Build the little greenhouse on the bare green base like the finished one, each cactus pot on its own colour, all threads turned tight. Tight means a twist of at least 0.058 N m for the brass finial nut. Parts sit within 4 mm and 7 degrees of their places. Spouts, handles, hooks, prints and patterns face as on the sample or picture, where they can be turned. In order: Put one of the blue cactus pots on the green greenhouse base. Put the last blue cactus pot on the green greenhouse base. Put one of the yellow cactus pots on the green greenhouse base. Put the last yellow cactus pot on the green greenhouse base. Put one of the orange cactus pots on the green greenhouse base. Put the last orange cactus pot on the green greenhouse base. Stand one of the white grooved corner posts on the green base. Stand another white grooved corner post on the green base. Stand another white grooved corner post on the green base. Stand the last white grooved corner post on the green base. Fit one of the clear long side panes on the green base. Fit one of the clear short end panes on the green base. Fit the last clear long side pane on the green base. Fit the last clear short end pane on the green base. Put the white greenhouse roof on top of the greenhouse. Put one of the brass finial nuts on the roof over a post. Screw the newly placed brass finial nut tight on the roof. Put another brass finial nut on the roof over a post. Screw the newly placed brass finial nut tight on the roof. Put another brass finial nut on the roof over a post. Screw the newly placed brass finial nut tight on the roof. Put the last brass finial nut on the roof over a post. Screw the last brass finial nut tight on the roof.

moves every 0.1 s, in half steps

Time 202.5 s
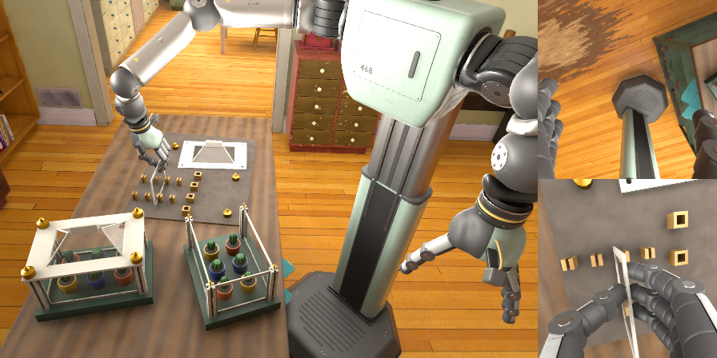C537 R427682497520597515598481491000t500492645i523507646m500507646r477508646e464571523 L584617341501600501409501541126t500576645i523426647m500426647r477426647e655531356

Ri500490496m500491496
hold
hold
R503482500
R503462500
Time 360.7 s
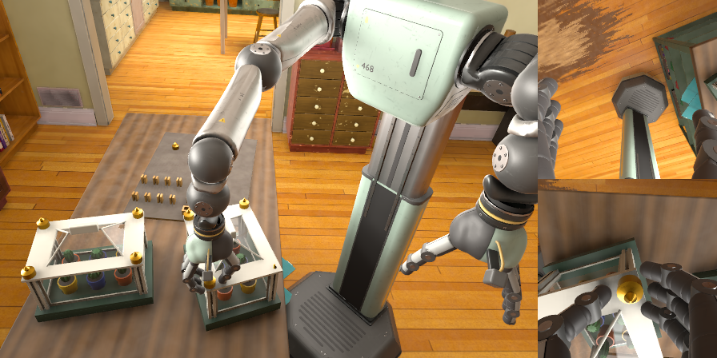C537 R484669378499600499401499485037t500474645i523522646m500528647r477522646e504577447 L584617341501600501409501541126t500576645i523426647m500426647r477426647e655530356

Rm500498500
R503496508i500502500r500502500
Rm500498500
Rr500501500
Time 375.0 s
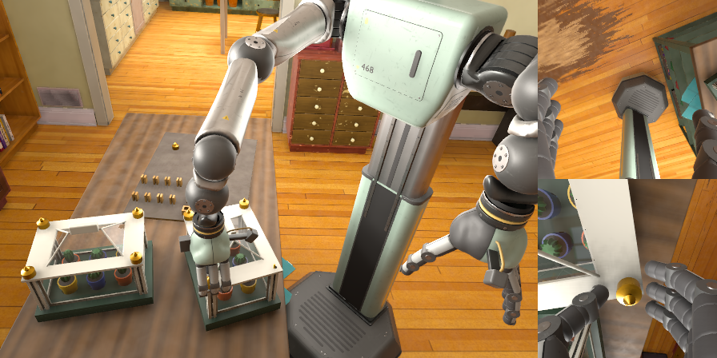C537 R484668378501600497528497404037t500472645i523526647m500526647r477525647e500574449 L585617341501600501409501541126t500576645i523426647m500426647r477426647e655530356

R499498506
hold
hold
R504482505
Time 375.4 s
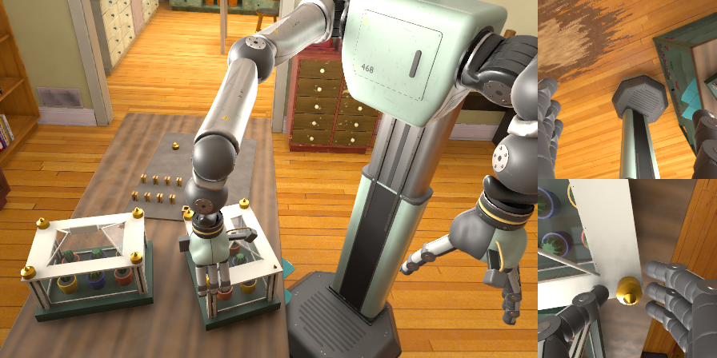C537 R484668378501600497528497404036t500472645i523526647m500526647r477525647e500574449 L584617341501600501409501541126t500576645i523426647m500426647r477426647e655530356

R503460508
R496438518500498500500e476446514
R490430539500494500500e456424535
R480446572500490500500e437434562
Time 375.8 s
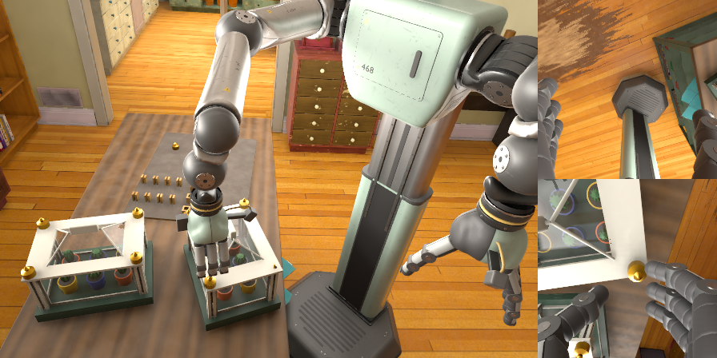C537 R482655383500600497531497405036t500472645i523526647m500526647r477525647e493563454 L585617341501600501409501541126t500576645i523426647m500426647r477426647e655530356

R473474598502488499500e425458582
R467492607502486499500
R469498606500486500500
R469506606500486500500
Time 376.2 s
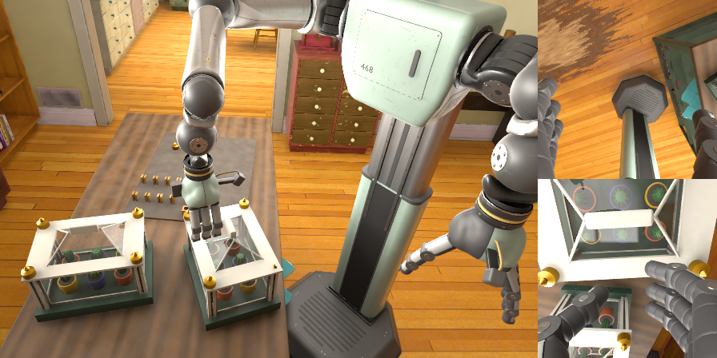C537 R475654406500600497540497408036t500472645i523526647m500526647r477525647e477557475 L584617341501600501409501541126t500576645i523426647m500426647r477426647e655530356

R469508603502486499500
R470510605502486499500e464494587
R469510606500486500500e469492590
R468512604500486500500
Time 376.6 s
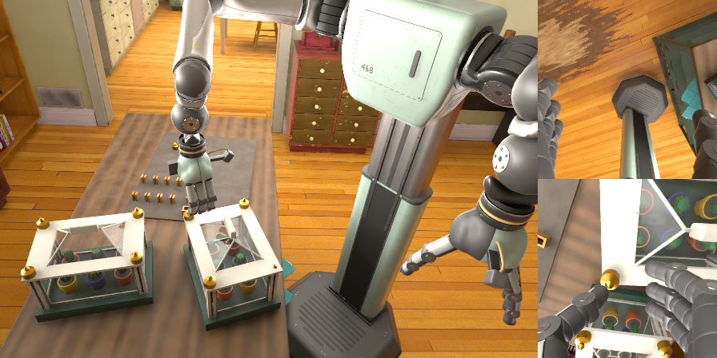C537 R468656427500600497550497413036t500472645i523526647m500526647r477525647e468555496 L585617341501600501409501541126t500576645i523426647m500426647r477426647e655530356

R466516606502486499500
R467516607502486499500
R468516604500488500500
R469518603500488500500
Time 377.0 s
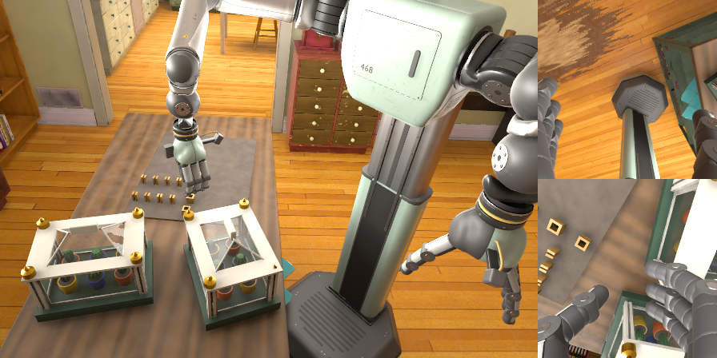C537 R462660447500600497557497418036t500472645i523526647m500526647r477525647e464557517 L584617341501600501409501541126t500576645i523426647m500426647r477426647e655530356

R469518603500486500500
R469518603500486500500
R469520603500486500500
R469522603500486500500
